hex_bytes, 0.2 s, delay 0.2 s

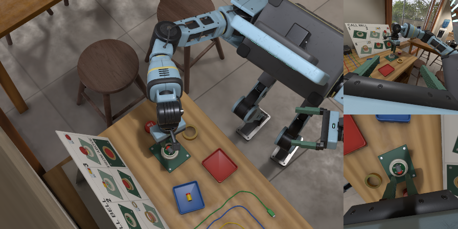R -25 1605 659, -3 100 -6, -86 -6 -51, 24. L 381 1427 636, -96 20 21, 23 10 97, 110. Base. Camera 2481, -1 90 43, 100 1 0

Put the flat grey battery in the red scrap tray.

80D7F78278038007CDC70800800800800800800000800800800
